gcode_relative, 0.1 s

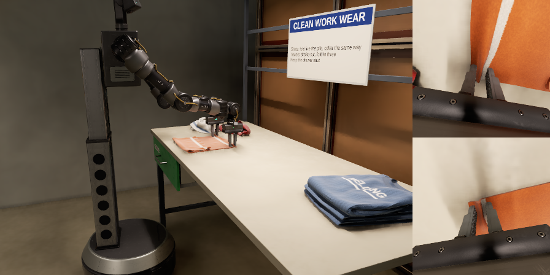R 626 -122 835, 0 0 -100, -99 -16 0, 19. L 579 135 835, 0 0 -100, -99 -17 0, 19. Base. Camera 129 -1889 1340, 18 95 -24, 98 -19 -1

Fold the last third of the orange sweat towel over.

T1 G91 G1 X0.0 Y0.0 Z0.0 A0.0 B0.0 C0.0 S14.7
T2 G91 G1 X-0.1 Y0.0 Z0.5 A-0.1 B-0.1 C0.0 S14.8
